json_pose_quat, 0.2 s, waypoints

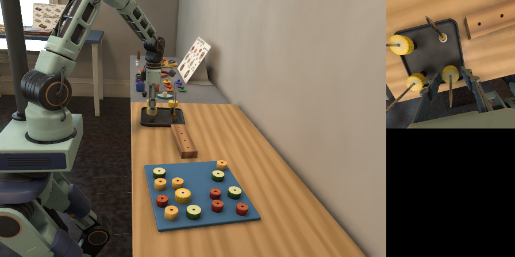R 367 344 72, 0 0 -100, 0 -100 0, 60. Base. Camera 278 -940 578, 20 89 -42, 98 -17 9
{"arm": {"position": [0.367, 0.344, 0.072], "rotation": [0.000, 1.000, 0.000, 0.000], "gripper": 0.060}, "base": [0.000, 0.000, 0.000]}

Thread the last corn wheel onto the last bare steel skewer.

{"arm": {"position": [0.367, 0.344, 0.095]}}
